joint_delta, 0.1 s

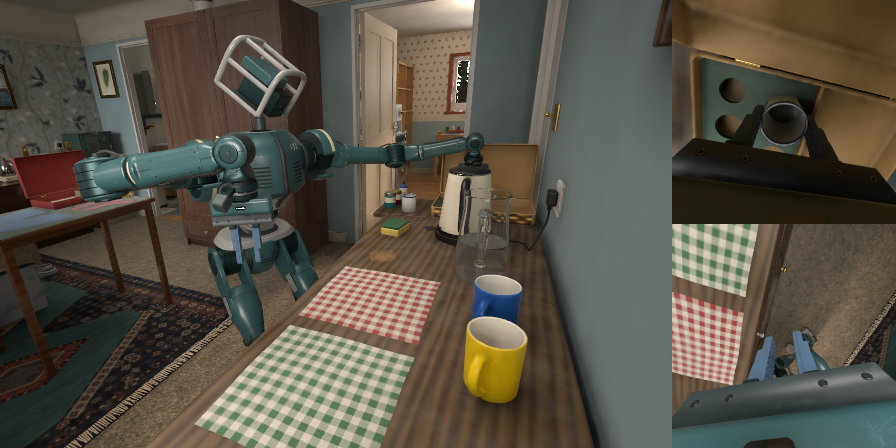R joints 103 57 -90 100 -82 99 -102, 462 -290 132, 1 0 -100, -57 -82 -1, 25. L joints 65 72 -43 48 61 -101 84, 389 706 60, -6 11 -99, 90 43 0, 55. Torso joints 321. Base. Camera 1073 -568 413, -73 61 -32, 65 76 -4

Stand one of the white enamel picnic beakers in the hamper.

L500500500500500500500515 B500500500
